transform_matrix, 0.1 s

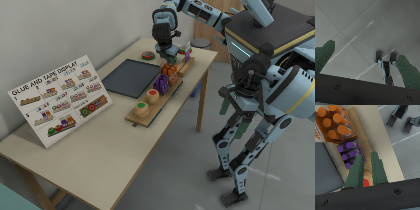R 415 -199 232, -29 -20 -94, -57 82 0, 14. L 395 341 286, 20 1 -98, -12 -99 -3, 110. Base. Camera 779 807 833, -21 -74 -64, -96 29 -3
right matrix: -0.766 -0.573 -0.290 0.415 -0.538 0.819 -0.198 -0.199 0.351 0.005 -0.936 0.232; gripper: 0.014
left matrix: 0.972 -0.117 0.202 0.395 -0.121 -0.993 0.006 0.341 0.200 -0.031 -0.979 0.286; gripper: 0.110
base: 0.000 0.000 0.000

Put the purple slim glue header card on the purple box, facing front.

right matrix: -0.762 -0.587 -0.274 0.414 -0.556 0.809 -0.190 -0.200 0.333 0.008 -0.943 0.232; gripper: 0.034
